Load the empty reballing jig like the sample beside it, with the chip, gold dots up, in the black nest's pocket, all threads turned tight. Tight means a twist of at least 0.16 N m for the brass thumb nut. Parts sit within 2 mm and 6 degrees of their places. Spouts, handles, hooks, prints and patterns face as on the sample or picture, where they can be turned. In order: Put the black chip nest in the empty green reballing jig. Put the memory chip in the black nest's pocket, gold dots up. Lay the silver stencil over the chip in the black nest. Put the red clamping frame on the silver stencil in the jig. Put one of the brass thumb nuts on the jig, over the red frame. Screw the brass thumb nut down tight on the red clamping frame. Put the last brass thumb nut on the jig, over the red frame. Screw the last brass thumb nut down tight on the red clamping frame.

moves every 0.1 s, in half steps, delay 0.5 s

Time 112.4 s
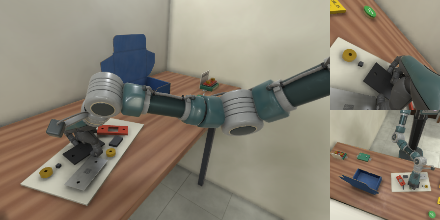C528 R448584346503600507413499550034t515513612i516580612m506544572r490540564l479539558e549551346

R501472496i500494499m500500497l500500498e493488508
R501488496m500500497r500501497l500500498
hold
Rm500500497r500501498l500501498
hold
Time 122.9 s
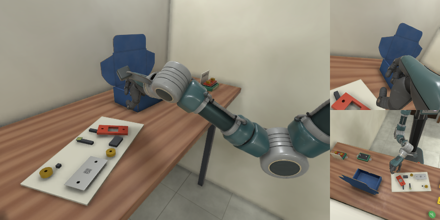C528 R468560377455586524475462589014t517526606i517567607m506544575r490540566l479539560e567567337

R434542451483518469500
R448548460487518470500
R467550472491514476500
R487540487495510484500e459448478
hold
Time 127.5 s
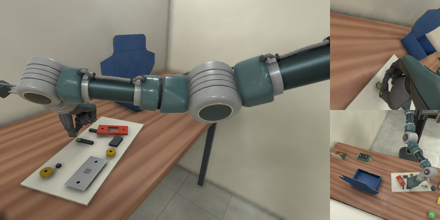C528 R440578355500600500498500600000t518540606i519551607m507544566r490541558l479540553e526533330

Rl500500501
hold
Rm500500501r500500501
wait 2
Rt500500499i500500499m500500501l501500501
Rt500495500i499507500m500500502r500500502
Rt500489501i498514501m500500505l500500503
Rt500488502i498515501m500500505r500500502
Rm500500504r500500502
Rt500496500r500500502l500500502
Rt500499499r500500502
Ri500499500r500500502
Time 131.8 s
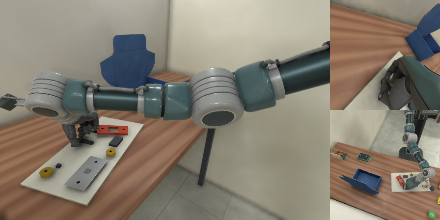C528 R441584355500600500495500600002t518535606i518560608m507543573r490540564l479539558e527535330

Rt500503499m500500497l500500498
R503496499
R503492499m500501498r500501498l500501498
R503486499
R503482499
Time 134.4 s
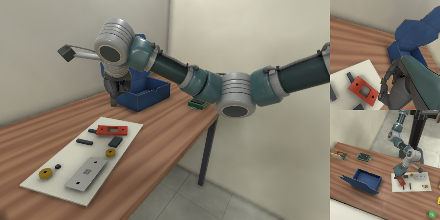C528 R468560376499600499470500595002t518534606i518559608m507544564r490542557l479542552e555545360

R591500570500480500500
R591502570500482500500
R593506570499482502500
R593508569497480501500
R593510569497480501500
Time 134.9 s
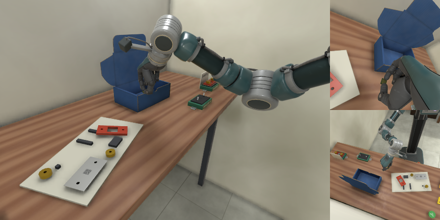C528 R488557392498600498455501589002t518534606i518559608m507544564r490542557l479542552e576545372

R591512570500480500500
R589518569500480500500e582486489
R589524567500480500500
R588534565499480502500
R585540562500482500500
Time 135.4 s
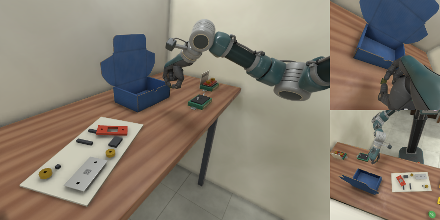C528 R514559411498600497438501579002t518534606i518559608m507544564r490542557l479542552e610536380

R572554551500482500500
R553562536500484500500
R528562518500488500500
R511548506
R501526498
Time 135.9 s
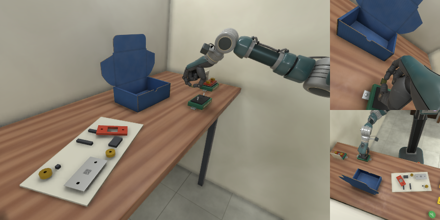C528 R535565429497600496425500567002t518534606i518559608m507544564r490542557l479542552e627535375

hold
hold
hold
hold
hold
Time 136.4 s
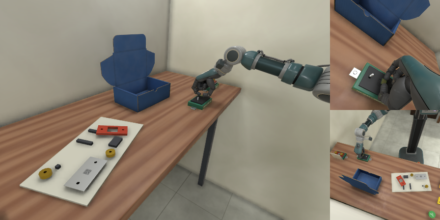C528 R544577436497600495419501559002t518534606i518559608m507544564r490542557l479542552e629538372

R499496497
hold
Rt500504497i500498499r500501500
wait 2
R501502496
R501506496t501503499i501496498
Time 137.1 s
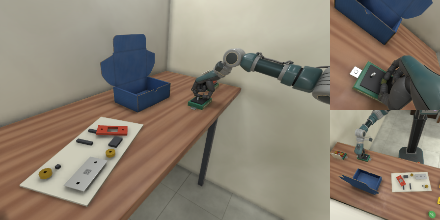C528 R544578436497600496419500559002t518534606i518559608m507544564r490542557l479542552e629539372

R501508496
R501504498
R501502498
Rt499502500i500497499m500500501
Rt499501500m500500502r500500501l500499501
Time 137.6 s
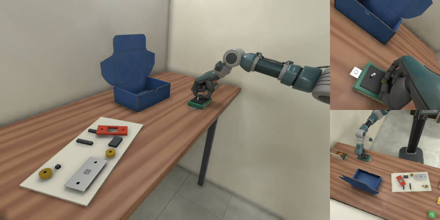C528 R544579436497600496419500559001t518535604i518560608m507544564r490542557l479542552e629539372

Ri500498500m500500503r500499502l500499502
Rt500502499
Rt500503498i500498499
R503498497t501504498i501497499m500500499
Rr500501499l501500499
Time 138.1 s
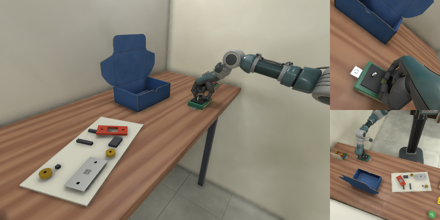C528 R544580436497600496419500559002t518535606i518559608m507544565r490542558l479541552e629539372

R503498497
Rt500502499i500498499
Rm500500501r500500501l500500501
hold
Rt500502500r500499501
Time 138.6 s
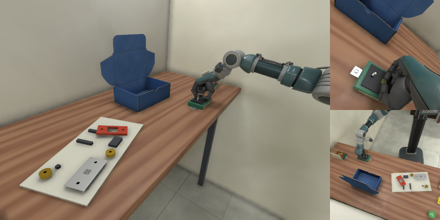C528 R544580436497600496419500559002t518535605i519559608m507544566r490542559l478541554e629539372

hold
R503498499500498500500
hold
hold
hold
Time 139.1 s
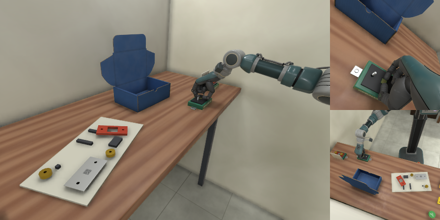C528 R544580436497600496419500559002t518535605i518559608m507544567r490542560l478541554e629539372

Rt500501499m500500501
Ri500499500
Rt500499500i500501500m500500499
Rt500498500i500502500m500500499
Rt500497501i500503500
Rt500494501i499506500m500500502r500500502l500500501
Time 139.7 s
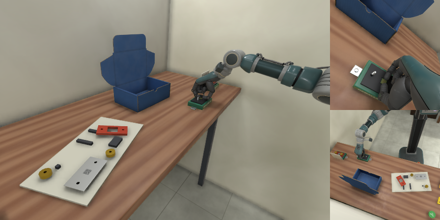C528 R545580436497600495419501558002t518535606i518559608m507544567r490541560l478541554e629539372

Rm500499505l500500502
Rm499500506l500500503
Rr500500502l500500502
Rm500500503r500500502l500500502
R501498496i500501499m500500502
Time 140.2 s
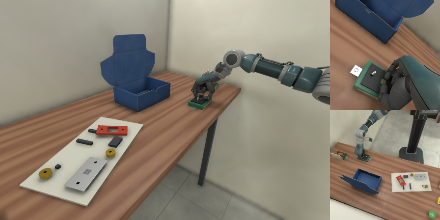C528 R545580436497600495419501558006t518532606i518562608m507544567r490541560l478540554e629539372

R501494496r500500502
R501484496
R501466498r500500502l501499501
R501452498i500499500r500499501
R501462498r500499501
Rl500499501
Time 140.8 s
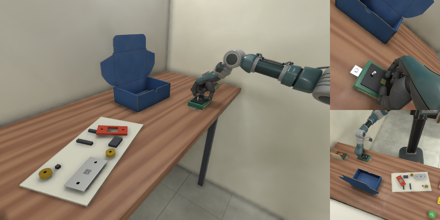C528 R545580436497600495419501558011t518528607i517566608m506543574r490541563l478540558e629539372

hold
hold
hold
R490478480511498506500t499497499i499503500
R477458461522494511500t499491499i499508500
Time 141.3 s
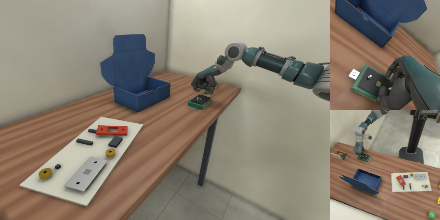C528 R544572436497600496419501558012t518528607i517566607m506544574r490540566l479539559e630537373

R460454436529492514500t498488501i498513502
R448462422532492517500t498486506i498513506
R441474411533492521500t498491505
R438480408532492523500
R438484406532492525500t500498502
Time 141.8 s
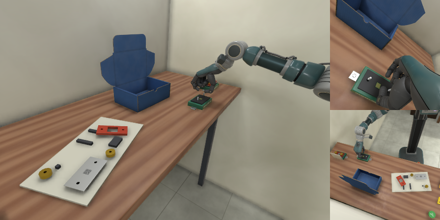C528 R542569433494600502418494557016t517525606i517569608m506544574r490540566l478539560e631538371

R436486405529490528500
R436490405526488530500t500500501
R435494405524488531500
R435496403521488532500
R433496402515488530500
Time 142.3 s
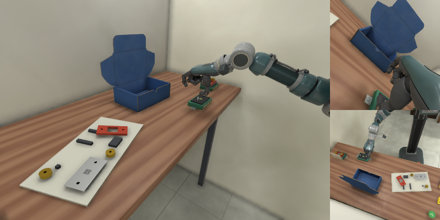C528 R527562413477593529418465546036t515512612i515582613m506544574r490540566l478539560e632551360

R433498404508488526500
R432500406500488519500
R431502408491488510500
R431500410484486499500
R429502409479486487500
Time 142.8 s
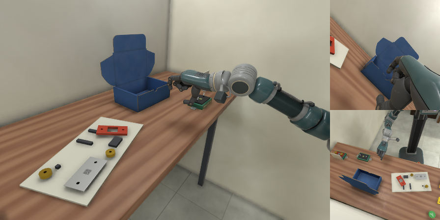C528 R510560390451576542428437529036t515512613i515582613m506544574r490540566l478539560e625567339

R428502411478488478500
R428504411475490473500
R428504411476490469500
R428508411480490466500e386488513
R430510412482490465500e390474527
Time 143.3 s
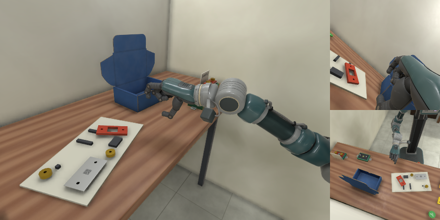C528 R492560368444577531428436527036t515512613i515582613m506544574r490540566l478539560e610574330

R433516415487492464500e393464536
R433522417489492463500e393458532
R436532420491492463500e398450536
R442538428491492463500e408448524
R460542449495494471500e434458516
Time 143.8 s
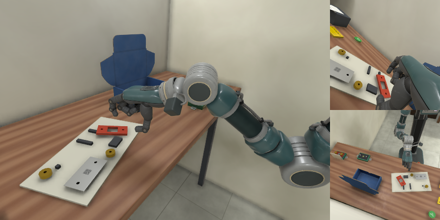C528 R474563345465593510412464530036t515512613i515582613m506544574r490540566l478539560e581573332

R477538467496496480500e458470512
R492524485497498489500e482484511
hold
R501500498
hold
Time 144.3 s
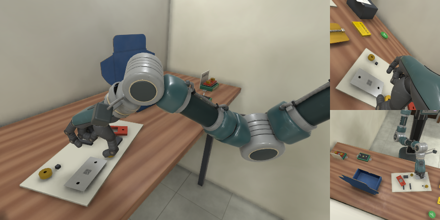C528 R459572327495600501404495526036t515512613i515582613m506544574r490540566l478539560e558562338

hold
R501498498
R501500498
R501514496500498500500
R502528494
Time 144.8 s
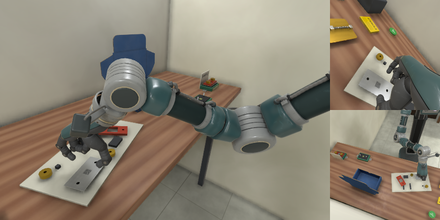C528 R458575325500600500403500525036t515512613i515582613m506544574r490540566l478539560e556560340

R502534494
R501528496
R501524498
R501520498
R503512499
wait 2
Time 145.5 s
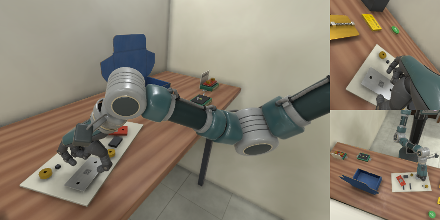C528 R458580325500600500403501524036t515512613i515582613m506544574r490540566l478539560e557561339

hold
hold
Rt501503496i501497496
R501502498t501505494i501495494
hold
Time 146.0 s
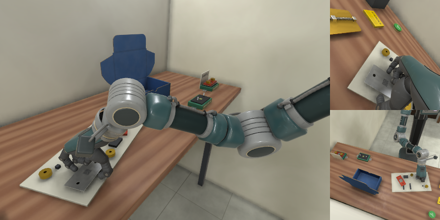C528 R458584325500600500403500524036t515512612i515582613m506544574r490540566l478539560e559562339

R501500496t500503497i500496498
R501500496t500501500i500499500
Rt500502500i500497500m500500499r500500499l501501499
Rt500505500i500495499m500500497r500500497l501500497
R501498498
R501490498t501507498i501493498m500500497r500500497l501500497
R501480498t501505499i501495499m500500497r500500497l501500497
R501470498m500500497r500500497
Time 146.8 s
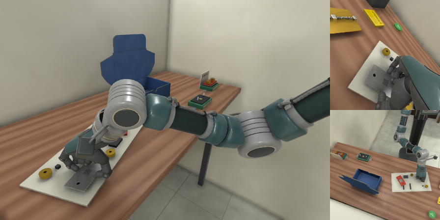C528 R458584325500600500403500524029t516516607i516578608m506544574r490540566l479539560e559562339

R501464498m500500497l500501498
R501474496
R501488496m500500498r499501499
hold
hold
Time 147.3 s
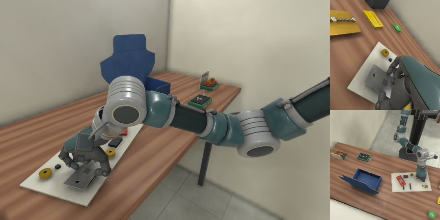C528 R458581325500600500403501524026t516518607i516576608m506544569r491540561l480539555e558561339

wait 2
R510476509502502501500
R520454523502504501500
R537442548502506501500
R553448568501506498500
R564456582501508498500
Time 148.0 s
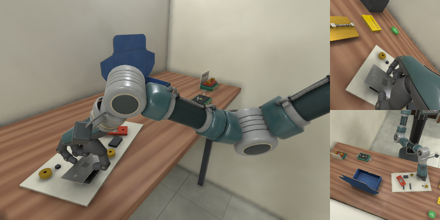C528 R458578325500600500403500524026t516518607i516576608m506544566r490540560l479540554e556561339

R569466586501508498500
R571474586501508498500
R570478588501508498500
R569482590501510498500
R569486590503510499500
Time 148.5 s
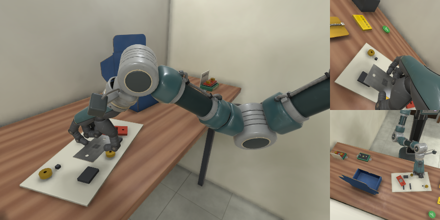C528 R466567336500600501404500528026t516518607i516576608m506544566r490540560l479540554e562559348

R569488590503508499500
R570492588503508499500
R570494588501508498500
R572496589501508498500
R571496591503508499500
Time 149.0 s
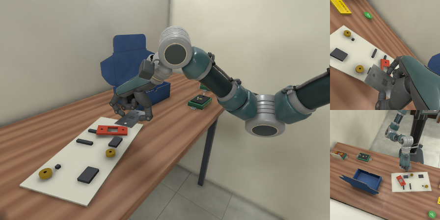C528 R484561358501600501406501535026t516518607i516576608m506544566r490540560l479540554e577557359

R571498591503510499500
R571500591503510499500
R571504591503508499500
R572506589503508499500
R572508589503508499500
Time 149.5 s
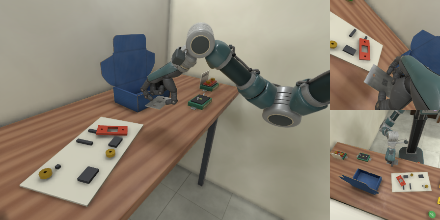C528 R500560379502600502409501541026t516518607i516576608m506544566r490540560l479540554e592554366

R572508589503508499500
R570512588503508499500
R570518588503510499500
R569524586503510499500
R566532581503508499500
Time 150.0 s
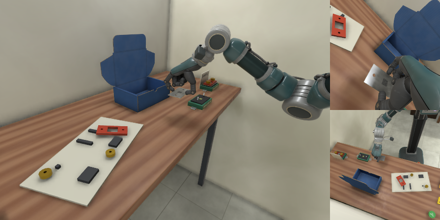C528 R518560402502600503412501547026t516518607i516576608m506544566r490540560l479540554e609550370

R557540569503506499500
R538544544
R519542519500504500500
R506526502
hold
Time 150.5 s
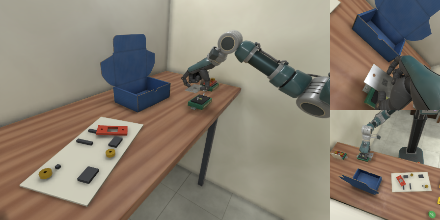C528 R537565427503600504416500555026t516518607i516576608m506544566r490540560l479540554e620547369

hold
hold
R501498496499498502500
R501500496499496504500
hold
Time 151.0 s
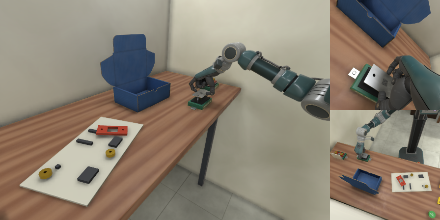C528 R544574435503600504418500557026t516518607i516576608m506544566r490540560l479540554e622548367

R501498496499498502500
R501498498
hold
hold
R501500496
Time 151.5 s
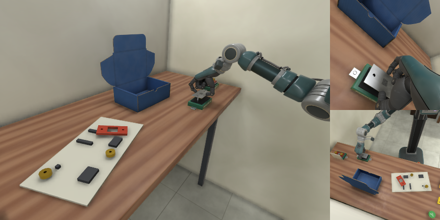C528 R544574435502600504417499556026t516518607i516576608m506544566r490540560l479540554e622549367

R503502497
R503504499
hold
R501504498
R501504498
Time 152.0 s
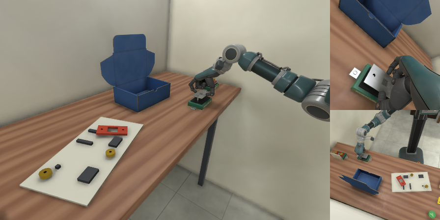C528 R544574435501600504417499555026t516518607i516576608m506544566r490540560l479540554e622549367

R501504498
R501502498
R501502496
hold
hold
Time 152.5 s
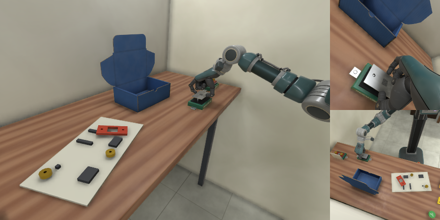C528 R544576435501600504417499555026t516518607i516576608m506544566r490540560l479540554e622549367

hold
R501504498
R501510498
R501514498
R501512496
R501508496
